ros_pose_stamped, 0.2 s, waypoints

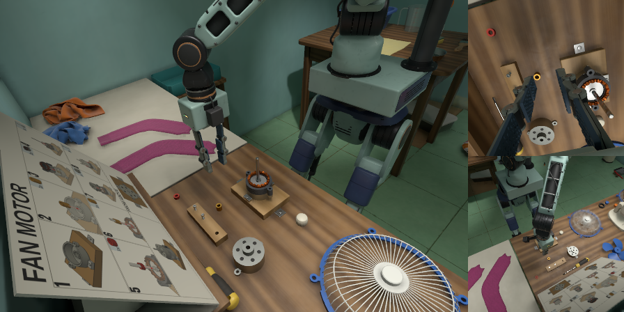R 514 -79 901, 0 1 -100, -100 4 0, 34. Base. Camera 789 385 1338, -46 -63 -63, -76 65 -10
pose: {position: {x: 0.5136, y: -0.0791, z: 0.9015}, orientation: {x: -0.694, y: 0.720, z: 0.004, w: 0.004}}
gripper: {position: 0.0343}
base: {forward: 0.0000, left: 0.0000, turn_left: 0.000}

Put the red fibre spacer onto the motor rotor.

pose: {position: {x: 0.5515, y: -0.1117, z: 0.8715}, orientation: {x: -0.690, y: 0.724, z: 0.002, w: 0.005}}
gripper: {position: 0.0342}
base: {forward: 0.0000, left: -0.0005, turn_left: 0.000}
